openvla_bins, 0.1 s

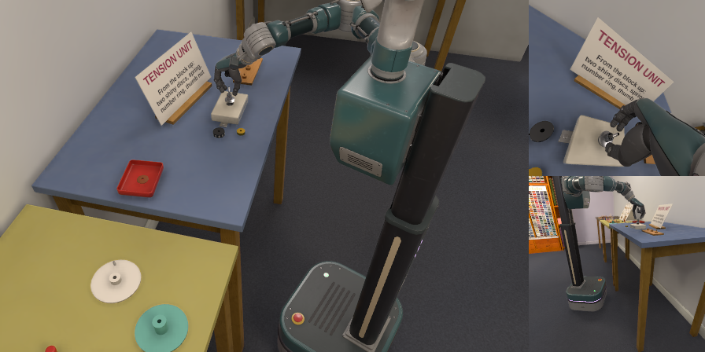R -112 -273 1417, -1 70 71, -85 -38 36, 27, tips 15 25 125, 24 66 125, 6 67 126, -9 41 63, -22 40 56. Base. Camera 1798, 1 -69 -72

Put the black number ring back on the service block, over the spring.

128 121 117 128 128 128 110 128 128 128 128 128 128 128 128 128 127 128 129 128 128 128 128 128 128
